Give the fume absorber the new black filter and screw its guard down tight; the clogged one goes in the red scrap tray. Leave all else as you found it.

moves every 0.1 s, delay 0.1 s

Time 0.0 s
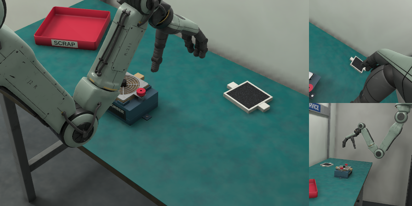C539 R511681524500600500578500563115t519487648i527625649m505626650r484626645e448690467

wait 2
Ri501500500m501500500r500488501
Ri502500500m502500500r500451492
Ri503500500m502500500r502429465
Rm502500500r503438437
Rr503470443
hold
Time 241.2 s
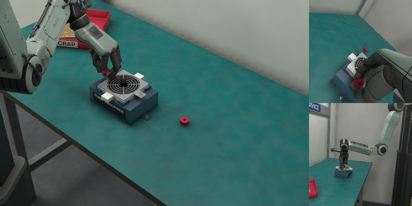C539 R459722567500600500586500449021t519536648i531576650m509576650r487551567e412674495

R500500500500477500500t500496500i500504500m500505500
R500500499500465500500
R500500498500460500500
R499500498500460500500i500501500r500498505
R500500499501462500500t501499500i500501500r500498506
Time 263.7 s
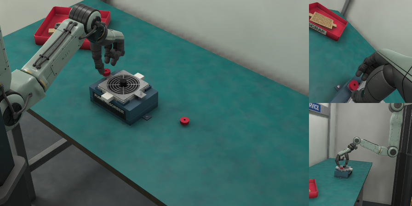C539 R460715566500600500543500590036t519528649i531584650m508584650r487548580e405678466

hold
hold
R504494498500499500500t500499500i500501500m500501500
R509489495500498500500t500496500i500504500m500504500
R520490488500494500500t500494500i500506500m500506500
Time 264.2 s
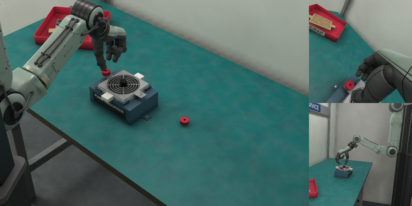C539 R461712565500600500542500591037t519528649i531584650m508584650r487548580e406678467

R531494481500490500500
R538498477500488500500
R541502476500487500500
R541505475499487500500
R541507475499487500500
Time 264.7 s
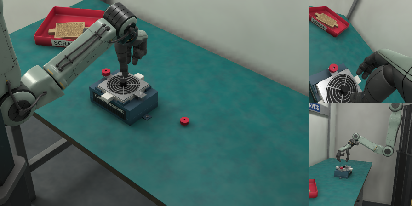C539 R480710554500600501522500597048t519523649i531589650m508590650r487548580e411678472

R541510475499487500500
R541512475500487500500
R540514476500487500500
R540516476499488499500
R539518477499488499500
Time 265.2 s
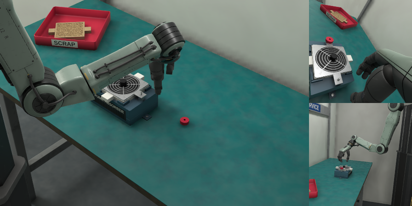C539 R502717541499600501497499600048t519523649i531590650m508590650r487548580e428675478

R537521478499488499500
R532525481499490500500
R526528484500492500500
R516525490500495499500
R507519495499498499500
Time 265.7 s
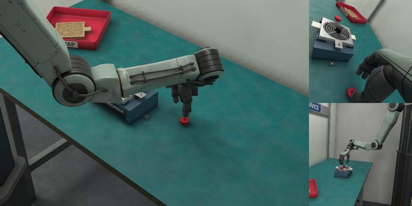C539 R520730530499600501478499598048t519522649i531590650m508590650r487548580e448668479

R501510498499499499500
R500502500
hold
hold
R500505500t501504500i500499500m500498500
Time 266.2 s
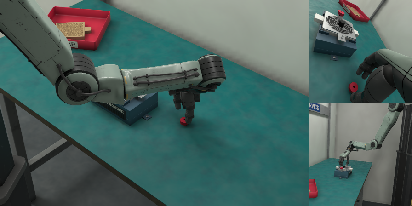C539 R521734529500600500477500597048t519522649i531590650m508590650r487548580e451667480

R501509500t501506500i500496500m500495500
R501511500
R500511500t500503500i500496500m500496500
R499510500t500503499i499499500m500499500
R500509500t500510498i499496500m500496499r500500497
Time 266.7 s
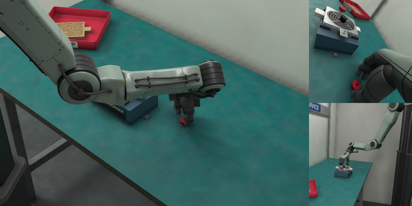C539 R521739529500600500477500597038t520528649i531585650m508585650r487548580e451667480

R500507500t500499500i500501500m499500500r500500499
R500505500t500504499i500497499m500497499r500500499
Rt500495501i501500500m500501500r500500502
hold
Ri500501501m500501501r500500501
Rm500501501
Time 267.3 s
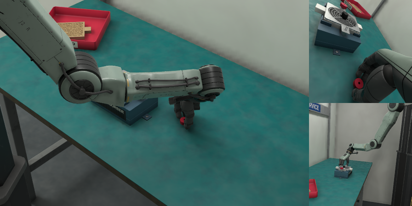C539 R521742529500600500477500597034t520530648i531583650m508583649r487548580e452666480

Rt500501500i500499500m500499500
Rt500505500i500495500m500496500
Ri500492500m500492500
Ri500495500m500495500
Rt500504500i500495500m500495500
Ri500496500m500496500
Rt500503500
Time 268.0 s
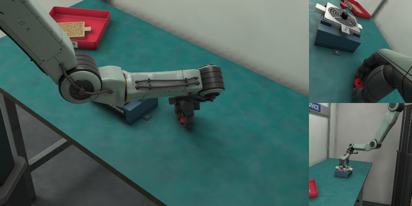C539 R521742529500600500477500597024t520534649i531577650m508577650r487548580e452666480

Rt500506499i499497499m500497499
Rt502520494i498491497m499492496r500500497
Rt503531488i498486494m499487493r500500496
Rt502527490i498487495m499489494
R500497500i498486495m500488495r500500496
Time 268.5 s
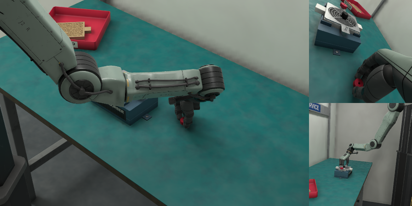C539 R521742529500600500477500597018t520537648i531575650m508574649r487548577e452666480

R499493500m500487495
R498489501t502526491i498485495r500500497
R495485502500498500500t501525491i498485496r500501497
R489478504500494500500t501524492i498486496r500501497
R481473506500491500500t501523492i497487496m499488495r500501497
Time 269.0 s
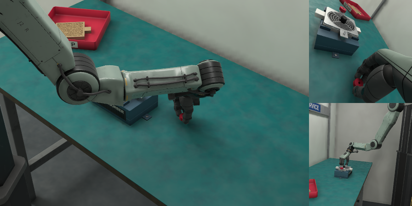C539 R520737530500600500476500597017t520538648i531574650m508574649r487549573e450667480

R474470509500487501500t501520493i497488496m499489496r500501497
R468469511500484501500t501518494i498490496m499490496
R466471512500483501500t501517495i499490497m500491497r500501498
R464476513500483501500m500492497r500502498
R465481512500483501500
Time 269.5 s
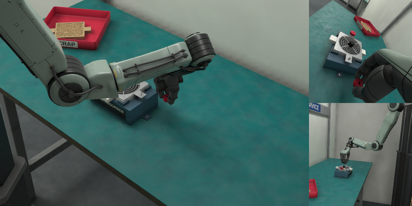C539 R506721535501600500453500588018t520537648i531574650m508574649r487550568e444670481

R468485511500484501500
R474491509500487501500
R479497508500490501500t500517495i498492497
R486503505500493501500t500516495
R491507503500495501500m500493497
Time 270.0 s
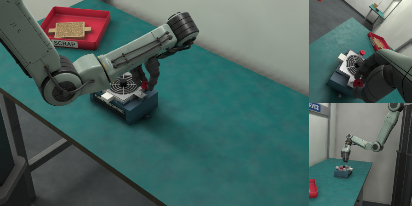C539 R491714540501600500433501574018t520537648i532574650m508574650r487552567e439671484

R496508502m500492497
R498507501t501518494i498490497
Rt501520494m500490496
R500501500
Ri498489497m499490496
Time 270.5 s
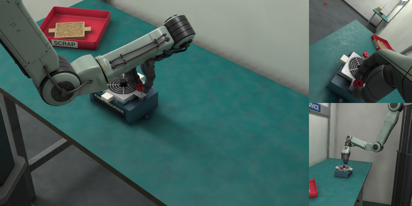C539 R488718541500600500428500570018t520537648i531574650m508574650r487552567e438672484

hold
hold
R500502500
R500504500
R499505500500499500500t501518495i499490497m500491497
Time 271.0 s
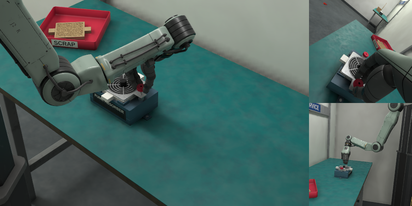C539 R488718541500600500428500570018t520537648i531574650m508574650r487552567e438672484

R500505500
R500504500t501517495i499491497m500492497
R500504500500501500500
R500503500500506500500t501515496i498492498m500493497
R500502499500513500500i498493498
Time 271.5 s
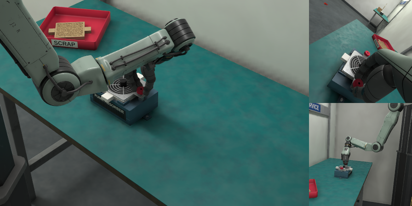C539 R488721541500600500428500570018t520537648i531574650m508574650r487552567e437672484

R500501499500525500500t501514496
R499501499500536500500m500493497
R499501499500541500500
R499501499500542499500
R499501500500541499500
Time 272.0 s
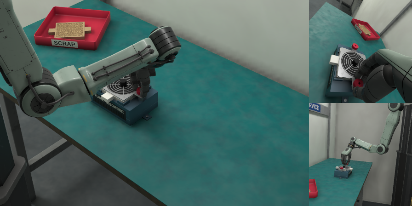C539 R488721541499600500472500596018t519537648i531574650m508575650r487552567e425676477

R499501500500539499500
R499501499500537499500
R499501500500534499500t501516496i499492497
R499501500500532500500
R499501500501530500500m499492497
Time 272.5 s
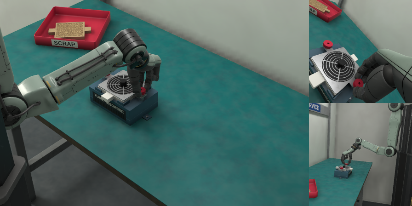C539 R487721541500600500542501591018t519537648i531574650m508575650r487552567e407678468

R499501500500528499500t502516495
R499500500500527499500t503516495
R499501500500527500500
R500501500500528500500t503517495i498491497m500491496
R500500500499528500500t502518494i498490497m500490496
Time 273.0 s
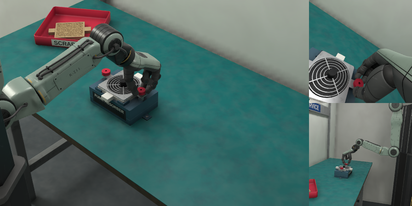C539 R487721541500600500579500561018t519537648i531574650m507575650r487552567e401678464

R499500501499529500500t502519494
R499501501500529500500i498489497
R500500500500531500500
R500500501499533500500
R500501501499536500500
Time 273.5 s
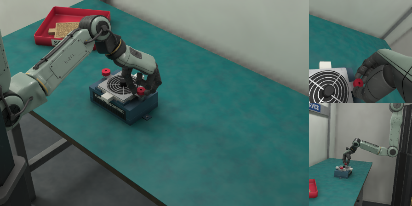C539 R487721541500600501600500504018t520537648i531575650m508574649r487552567e406678467

R500501501500539501500
R500501501500540501500t501517495i499490497m500491497
R500501501499541501500
R500501501499536501500
R500500501499520501500
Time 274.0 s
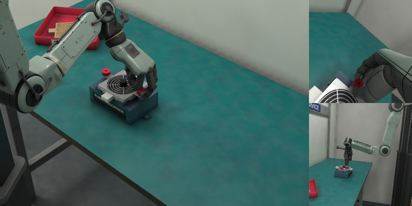C539 R487721541501600501577500436018t520537648i531574650m508575650r487552567e416676484

R500500500500506501500t502515495i498491497m500491496
Rt502515496
Rm500492497
Rt501510497i499495498m500495498
R500501501t500503500i500499500m500499500
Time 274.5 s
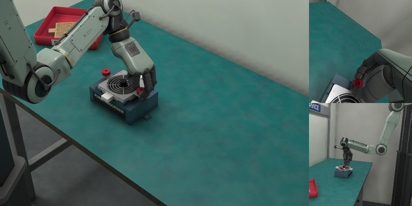C539 R487721541500600500564500423018t520537648i531574650m508574650r487552567e419675489

R500501501500499500500t499500500i500501500m500501500
Rt500499500
R500501500500497500500i500501500m500501500
R500501500500491500500t500499500i500501500m500501500
R500500500500482500500t500496500i500504500m500504500
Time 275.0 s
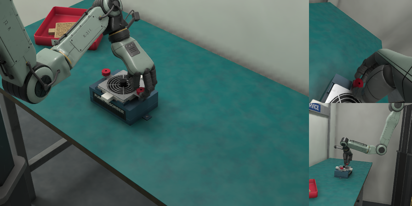C539 R487721541500600500566500425022t520535649i532576650m508576650r487552567e419675489

R499500500500471500500t500494500i500506500m500506500r500498505
R499500499500463500500t500496500i499505500r500497507
R499500499501460500500t500499500i499502500m500502500r500497509
R500500499501461500500r500498507
R500500499501464499500r500499505
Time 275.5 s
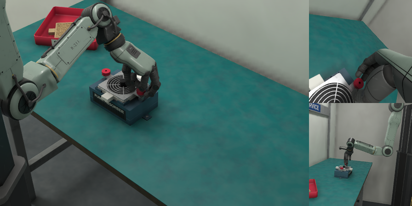C539 R487722541499600500596501472032t519530649i531582650m508582650r487549574e411678475

R500500500501466499500r500500503
R500499500501468500500r500500502
R500499499501470500500
R500500499501472499500
R501500500501473499500
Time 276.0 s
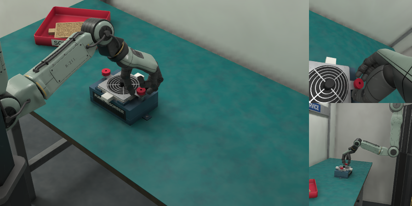C539 R487721541499600500596501529031t519531649i531581650m508582650r487548579e403678464

R501500499500473500500
R500500499500474500500
R500500500500473500500
R501501500500472500500
R501500499500472500500
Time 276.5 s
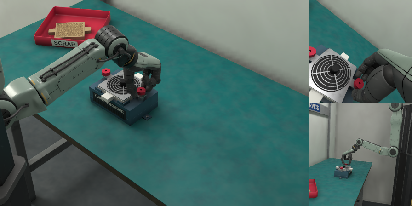C539 R487721541500600500569500573031t519531649i531581650m508582650r487548579e402678465

R501500499500470500500
R500500500500468501500
R501500500500465501500
R501500500500462500500
R501500500499460500500
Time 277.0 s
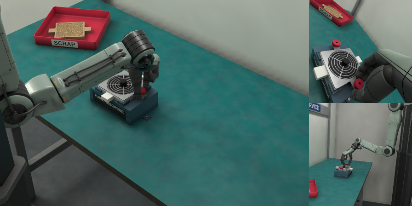C539 R487721541500600500518500598031t519531649i531581650m508582650r487548579e413678472

R501500500499459501500
R501500500499458501500
R500500500499458500500
R500500501499464501500
R500500501499480501500
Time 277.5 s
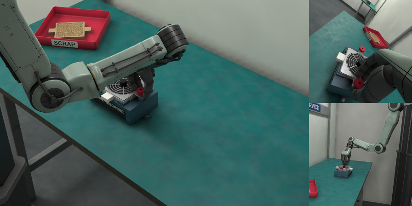C539 R488722541501600501437500578031t519531649i531581650m508582650r487548579e434673482

hold
hold
Ri500499500m500499500
R500500499499502500500t500504500i500496500m500496500
R500500500500507500500t500505500i500495500m500495500
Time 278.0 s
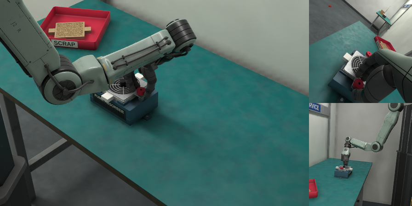C539 R488721541500600500425500566031t519531649i531581650m508582650r487548579e438671485

R500500500500514500500i500495500m500495500
R499500499500526500500t500504500i500495500m500495500
R499500499500536500500t500501500i500499500m500499500
R499500499500541500500t502513496i499494498m499494497r500500499
R499500499500542499500t504526491i498488495m499488494r500500496
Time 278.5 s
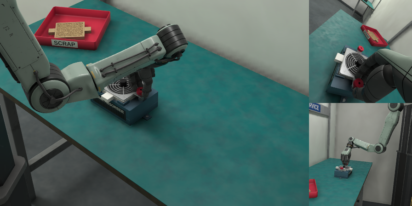C539 R488721541499600500454500589022t519535649i531576650m509576650r487548579e430675479

R499500500500541499500t504530489i498485495m499485494
R499500500500540499500t504527490m499486494r500500496
R499500500500537499500t504528489i498485495m499486494r500500497
R499499500500533499500t503527490i497486495r500500497
R499499500501531499500t503525492i497487496m500488495r500500497
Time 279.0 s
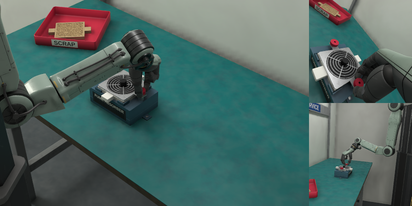C539 R487722541499600499528501596017t519538648i531574650m507575649r487548574e410678470

R499500501500530499500t503523492r500501497
R499499501500529499500t503522493i498488496m500489496r500501497
R499499500500528499500t503520493i498489496m500490496r500501497
R500500500500527500500t503518494i498490497m500491496
R500500501500527500500t502517495r500501498
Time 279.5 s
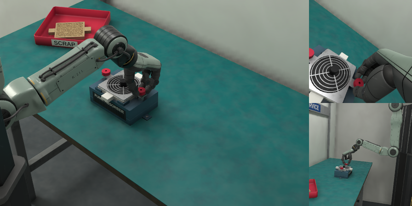C539 R487722541500600500575500566018t519538648i531575650m507575650r487549570e401678464

R500499501499527499500t502518494r500502499
R500500500499528500500t502520493i499489496
R500500500500529500500
R500500501500531500500
R500500501500533500500t502522493i498488496m500489496r499501499
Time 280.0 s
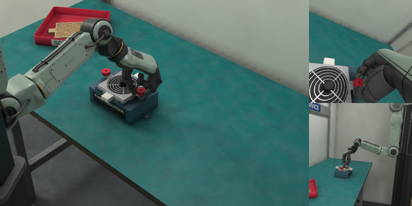C539 R487722541500600500598500519018t519538648i531575650m508575649r487551568e404678465

R500499501499536500500t503523492
R500500501499539501500t503524492i497487496m500489495
R500500501500541501500
R500500501500541501500t503523492i497488496
R500500501499537501500
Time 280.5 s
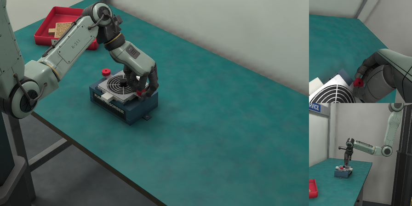C539 R487722541500600501587500451018t519538648i531575650m508575649r486552567e413677480

R500499500499522501500
R500499500t502522493m500490496
R500499500500501501500t502518494i499490497m500491497
Rt502515496i499491498m500493498
R500500500500500500500t501511497i499494498m500495498
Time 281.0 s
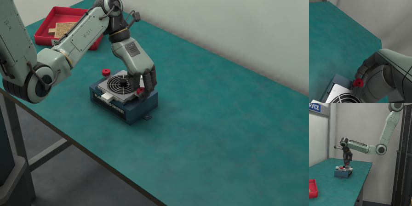C539 R487722541500600500564500423018t519538648i531575650m508575649r486552567e419675489

Rt500503499i499498499m500498499
R500500500500499500500t500500499i499500500m500500499
Rt500499500i500501500m500501500
R500500500500497500500i500501500
R500500500500491500500i500501500m500501500
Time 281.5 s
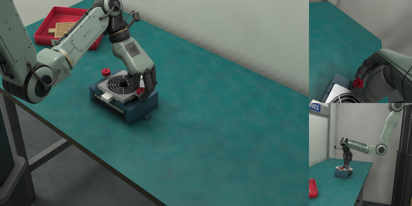C539 R487722541500600500565500424022t519535648i531576650m508576650r486552567e419675489

R499500500500484500500t500498500i500503500m500503500
R499500500500473500500t500496500i500504500m500505500
R500500499500463500500
R500500498500460500500t500498500m500502500r500500501
R499499499501461500500r500498505
